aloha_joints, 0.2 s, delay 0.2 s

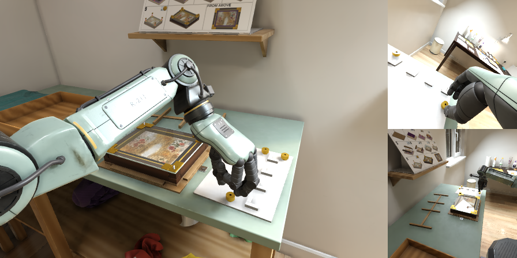R joints -16 8 93 -38 -99 83, 553 4 57, 0 0 -100, 26 -96 0, 26, tips 19 34 149, 30 79 150, 8 79 150, -13 49 79. Torso joints 740. Base. Camera 242 -281 411, 53 71 -46, 79 -61 -3
[-0.271, 0.146, 1.620, -0.655, -1.729, 1.453, 0.23, 0.019, 0.034, 0.149, 0.030, 0.079, 0.150, 0.008, 0.079, 0.150, -0.013, 0.049, 0.079, 0.740, 0.000, 0.000, 0.000]

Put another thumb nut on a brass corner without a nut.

[-0.271, 0.142, 1.611, -0.655, -1.716, 1.459, 0.23, 0.019, 0.033, 0.149, 0.030, 0.079, 0.150, 0.008, 0.079, 0.150, -0.013, 0.049, 0.079, 0.740, 0.000, 0.000, 0.000]
